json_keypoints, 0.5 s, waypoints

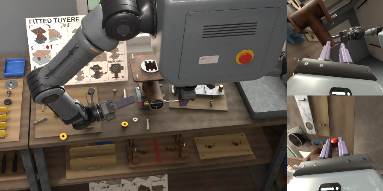R 263 -29 920, 29 -1 -96, -96 0 -29, 24. L 267 176 941, 18 -97 19, -64 4 77, 31. Base. Camera -872 362 2075, 71 -15 -69, -17 -99 4
{"right": {"points": [227.2, -28.2, 1034.2, 283.7, -29.3, 926.0, 241.5, -29.2, 913.0]}, "left": {"points": [245.9, 291.9, 917.7, 250.9, 176.9, 960.3, 283.5, 175.1, 921.2]}, "base": [0.0, 0.0, 0.000]}

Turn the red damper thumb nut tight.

{"right": {"points": [226.8, -26.8, 1034.9, 272.1, -26.8, 923.3, 252.0, -26.7, 917.1]}, "left": {"points": [242.8, 295.2, 997.4, 265.2, 181.3, 1036.9, 270.4, 176.2, 986.5]}, "base": [0.0, 0.1, 0.000]}
